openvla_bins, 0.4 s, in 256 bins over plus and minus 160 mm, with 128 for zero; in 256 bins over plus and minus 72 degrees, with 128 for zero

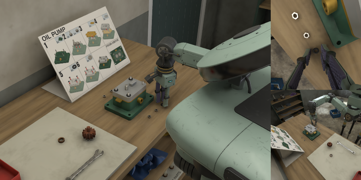R 115 43 1376, -1 82 58, -44 -52 73, 27. Base. Camera 848, 1 -82 -57

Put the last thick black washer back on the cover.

128 133 131 128 128 128 58 128 128 128
